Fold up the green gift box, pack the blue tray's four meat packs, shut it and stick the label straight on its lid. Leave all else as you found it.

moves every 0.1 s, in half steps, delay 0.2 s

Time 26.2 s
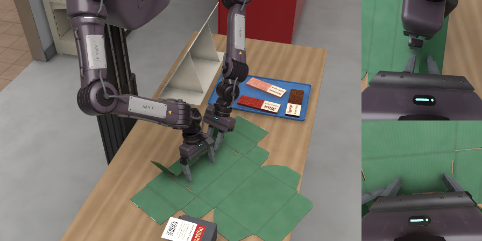C541 R502787513516596479428497430110e431681490 L512780535471587460428507569030e542674622

R495500497 L455462546514500483500e512486507
R496492495 L455470550512502486480
R497496494501500498500 L473462556510502490500
R499504497507500492500 L497452561509500489500
R498510499 L509468577512500486500
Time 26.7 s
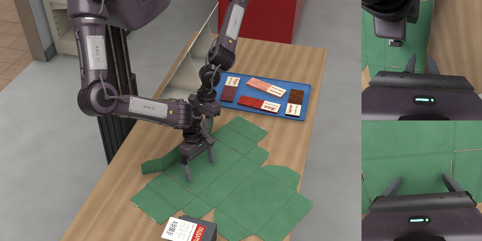C541 R502786512515596478429496430110e430682490 L503769546484595472429508570030e546670625

R499510502501500498500 L511492589516500484500
R499510502 L512504597518500480500
R499512502 L513504595518500480500e504492521
L513504595518500480500e503494518
L515504587518500480500e500500516
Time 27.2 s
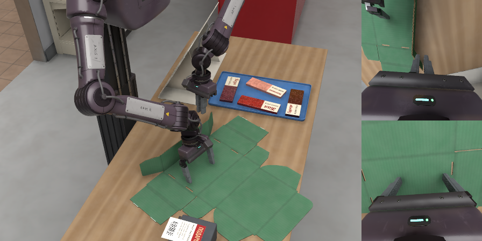C541 R502787511518596481429500430110e429681489 L505764569499599485430510571010e550666635

L509502553511500488500e498502508
hold
L499500502
hold
hold
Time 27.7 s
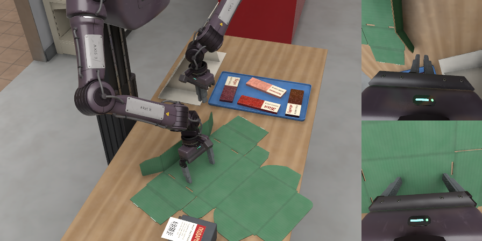C541 R502787511518597481429500430110e429681489 L508764583510599495431511572010e550665639

hold
L506522497
L513544494500500500540
L509556496500500500540
L504556498500500500540
L512538491496500502540
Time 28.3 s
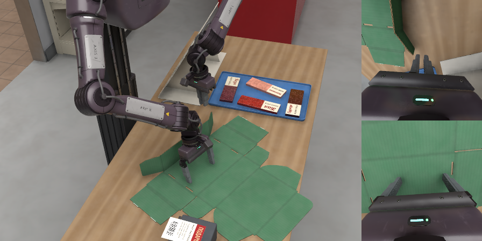C541 R502787511518597481429500430110e429681489 L509769583510599495431510572010e549667638

L526516483490500506540
L537506480484500512540
L538504473477500517536e518470529
L532502452473500519500
L520502429473500519500
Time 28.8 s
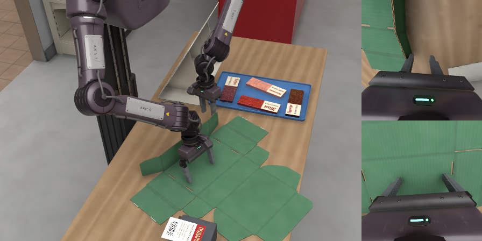C541 R502787511518597481429500430110e429681489 L514778579505599489430511571048e549666639

L498500411481498512500
L477498404493498505462
L454498411e481526425
L444498429e479524433
L458498460
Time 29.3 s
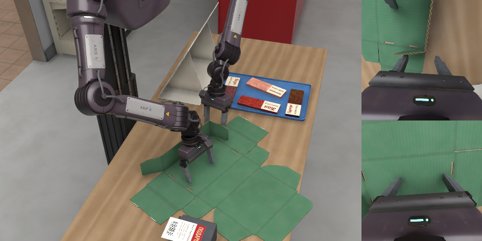C541 R502787511518597481429500430110e429681489 L517779559492595471428515568070e549667634

L483496486
L494496494
L495494493498500499493
hold
L499496495498500499518
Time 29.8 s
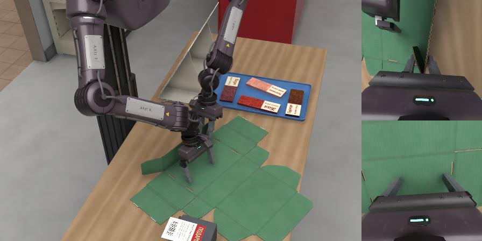C541 R502787511518597481429500430110e429681489 L508778549493596471428515568032e546671625

hold
L501498498
hold
hold
hold
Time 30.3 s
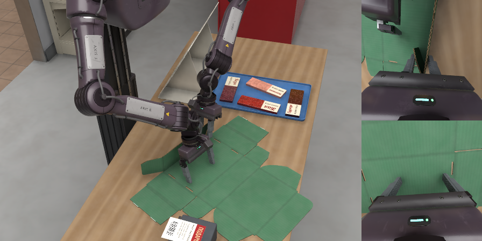C541 R502787511518597481428500430110e429681489 L508778548493595471428515568040e546671624

hold
hold
hold
hold
hold
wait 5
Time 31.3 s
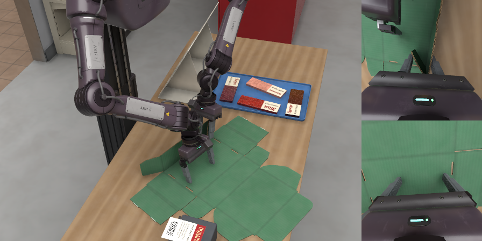C541 R502787511518597481428500430110e429681489 L508778548493595471428516568044e546671624

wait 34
L503500502
L519500511
L537500524
L552494539500500500497
L557480549500500500525
L550446542499492502500e529454554
L541418526500482504500e529450551
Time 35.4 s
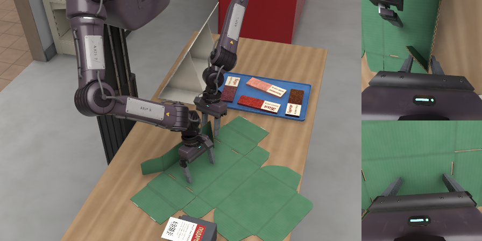C541 R502787511518596481428500430110e429681489 L514778553493595471428515568044e548668630

L541430496499462506500e514470531
L544460472498446508500
L543478460499438511500
L547486458499436511500
L549496459497436510500
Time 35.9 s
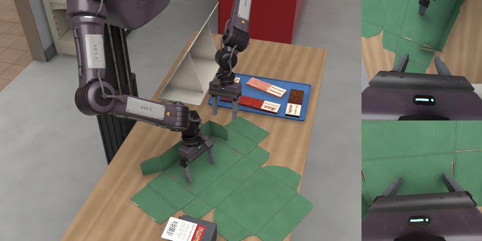C541 R502787511518596481428500431110e429681490 L528762556497595468412512546069e553660641

L547506462497438510500
L547520462499438511500e487524467
L547532462497438510500e483528458
L547542462498438508500
L546550464498438508500
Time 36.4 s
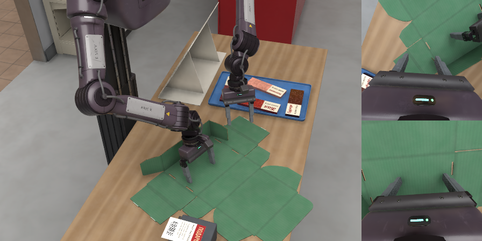C541 R502787511518596481428500431110e429681489 L541763545507594468401503487069e550666635

L547554462497438510500
L544552468497442510500
L525532480497464505500
hold
hold
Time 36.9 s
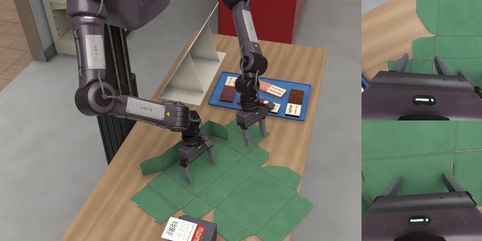C541 R502787511518596481428500431110e429681489 L554777534516595473425493434069e541676622

hold
L504526498501502498500
L503550495
L498546496500502500500
L497526498
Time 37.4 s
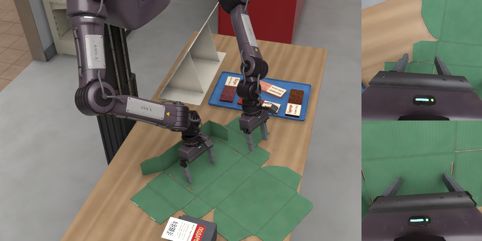C541 R502787511518596481428500431110e429681489 L556780533517595473428493431069e539677619

L492510493
L487502490
L485494489
L491486492e508492493
L489476491e512490500
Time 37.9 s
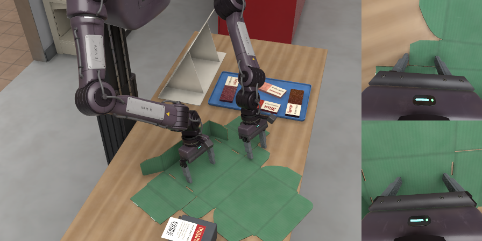C541 R502787511518596481428500431110e429681490 L554787532517595473428494431070e535679614

L487466490
R496512502 L481458485
L473452478498502503500
L462446466493502508500
L453448457485502514460
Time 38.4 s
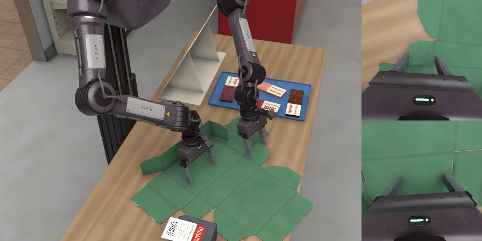C541 R502787511518596481428500431110e429681489 L553781531518595474428495431071e538677616

L444458449478502522460
L445472448475500527460
L452488454472500528500e494508503
L462506466472502528500
L473526478473500526500
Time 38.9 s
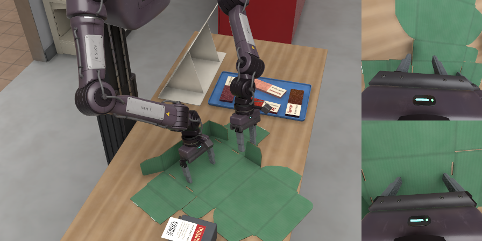C541 R502787511518596481428500431110e429681490 L542769520504592462430476433048e538677618

L481546485476500526500
L485558489482500520500
L485556489486500513500
L490536494
L499508502500500500500
